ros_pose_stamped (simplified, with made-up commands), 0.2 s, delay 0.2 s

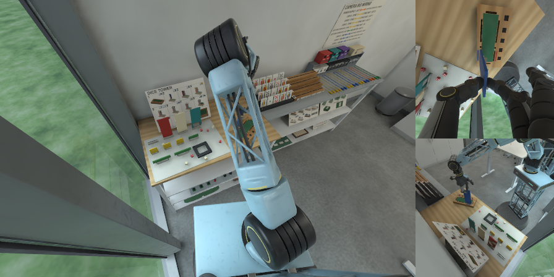R 738 -88 232, -19 1 -98, -67 -73 12, 0, tips 0 -12 175, 30 96 176, 0 10 177, -30 96 176. Camera 14 196 928, 60 -6 -80, -10 -100 0
pose: {position: {x: 0.7379, y: -0.0885, z: 0.2324}, orientation: {x: 0.927, y: -0.364, z: -0.089, w: 0.028}}
gripper: {position: 0.0000}
thumb: {thumb_x: 0.0000, thumb_y: -0.0124, thumb_z: 0.1746}
index: {index_x: 0.0303, index_y: 0.0958, index_z: 0.1761}
middle: {middle_x: 0.0000, middle_y: 0.0095, middle_z: 0.1774}
ring: {ring_x: -0.0303, ring_y: 0.0958, ring_z: 0.1761}

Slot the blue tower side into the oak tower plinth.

pose: {position: {x: 0.7369, y: -0.0886, z: 0.2215}, orientation: {x: 0.925, y: -0.368, z: -0.090, w: 0.027}}
thumb: {thumb_x: 0.0000, thumb_y: 0.0145, thumb_z: 0.1594}
index: {index_x: 0.0303, index_y: 0.0957, index_z: 0.1762}
middle: {middle_x: 0.0000, middle_y: -0.0321, middle_z: 0.1489}
ring: {ring_x: -0.0303, ring_y: 0.0957, ring_z: 0.1762}
